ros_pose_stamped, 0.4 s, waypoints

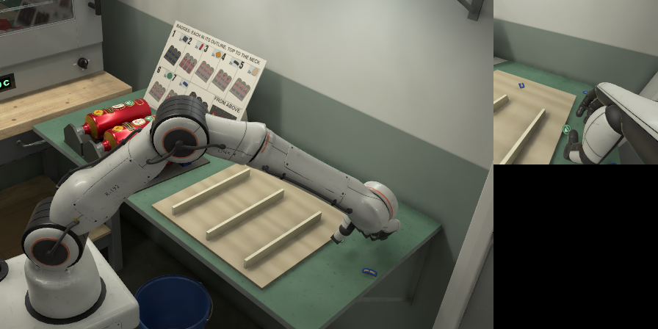R 700 -223 39, -1 41 -91, 99 13 5, 20, tips 24 38 155, 24 96 157, 8 62 105, -14 58 93, -31 55 84. Base. Camera -223 -925 949, 53 65 -55, 80 -60 7
pose: {position: {x: 0.7000, y: -0.2226, z: 0.0390}, orientation: {x: -0.640, y: -0.740, z: -0.154, w: 0.140}}
gripper: {position: 0.0195}
thumb: {thumb_x: 0.0240, thumb_y: 0.0379, thumb_z: 0.1548}
index: {index_x: 0.0242, index_y: 0.0959, index_z: 0.1569}
middle: {middle_x: 0.0084, middle_y: 0.0616, middle_z: 0.1053}
ring: {ring_x: -0.0142, ring_y: 0.0576, ring_z: 0.0933}
little: {little_x: -0.0306, little_y: 0.0554, little_z: 0.0844}
base: {forward: 0.0000, left: 0.0000, turn_left: 0.000}

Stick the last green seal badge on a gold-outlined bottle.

pose: {position: {x: 0.6999, y: -0.2203, z: 0.0386}, orientation: {x: -0.639, y: -0.742, z: -0.155, w: 0.131}}
gripper: {position: 0.0197}
thumb: {thumb_x: 0.0240, thumb_y: 0.0382, thumb_z: 0.1548}
index: {index_x: 0.0238, index_y: 0.0962, index_z: 0.1567}
middle: {middle_x: 0.0083, middle_y: 0.0616, middle_z: 0.1055}
ring: {ring_x: -0.0143, ring_y: 0.0575, ring_z: 0.0934}
little: {little_x: -0.0299, little_y: 0.0554, little_z: 0.0837}
base: {forward: -0.0001, left: 0.0001, turn_left: 0.000}
